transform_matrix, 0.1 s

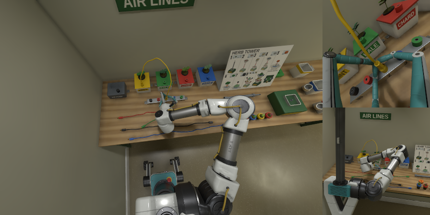R 723 -93 48, 90 -13 -43, -44 -34 -83, 2, tips 0 -5 163, 11 4 165, -5 -1 163. Base. Camera 314 -12 848, 36 -4 -93, -12 -99 0
matrix: 0.041 -0.442 0.896 0.723 -0.931 -0.342 -0.126 -0.093 0.362 -0.829 -0.426 0.048; gripper: 0.002; thumb: 0.000 -0.005 0.163; index: 0.011 0.004 0.165; middle: -0.005 -0.001 0.163
base: 0.000 0.000 0.000

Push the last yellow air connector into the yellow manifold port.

matrix: 0.039 -0.436 0.899 0.721 -0.934 -0.336 -0.123 -0.092 0.355 -0.835 -0.420 0.049; gripper: 0.015; thumb: 0.000 0.010 0.152; index: -0.015 -0.005 0.150; middle: 0.014 -0.009 0.149
